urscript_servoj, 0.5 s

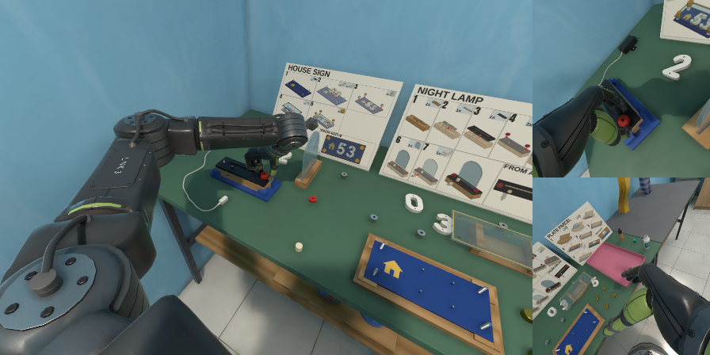R joints 77 115 -36 138 -82 76 -65, 323 -364 1106, 55 52 -65, 46 -84 -27, 96, tips 15 -12 123, 21 106 124, 4 106 125, -13 107 122, -28 104 102. L joints 84 55 -89 96 54 -105 119, 502 393 849, 0 0 -100, -14 -99 0, 29, tips 15 -26 124, 24 -70 125, 6 -69 125, -10 -40 66, -21 -39 59. Torso joints 329. Base. Head 39 41. Camera 86 52 1305, 58 47 -66, 63 -78 0
servoj([1.3455, 2.0011, -0.6263, 2.4080, -1.4346, 1.3188, -1.1354]) # right
rq_move(0) # right
set_thumb([0.015, -0.012, 0.123]) # right
set_index([0.021, 0.106, 0.124]) # right
set_middle([0.004, 0.106, 0.125]) # right
set_ring([-0.013, 0.107, 0.122]) # right
set_little([-0.028, 0.104, 0.102]) # right
servoj([1.4637, 0.9608, -1.5572, 1.6706, 0.9459, -1.8411, 2.0822]) # left
rq_move(178) # left
set_thumb([0.015, -0.026, 0.124]) # left
set_index([0.024, -0.070, 0.125]) # left
set_middle([0.006, -0.069, 0.125]) # left
set_ring([-0.010, -0.040, 0.066]) # left
set_little([-0.021, -0.039, 0.059]) # left
set_torso([0.329])
set_base([0.000, 0.000, 0.0000])
set_head([0.6776, 0.7211])

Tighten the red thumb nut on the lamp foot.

servoj([1.4586, 0.9444, -1.5497, 1.6473, 0.9590, -1.8721, 2.1213]) # left
rq_move(175) # left
set_thumb([0.015, -0.025, 0.124]) # left
set_index([0.024, -0.068, 0.125]) # left
set_middle([0.006, -0.067, 0.125]) # left
set_ring([-0.010, -0.040, 0.065]) # left
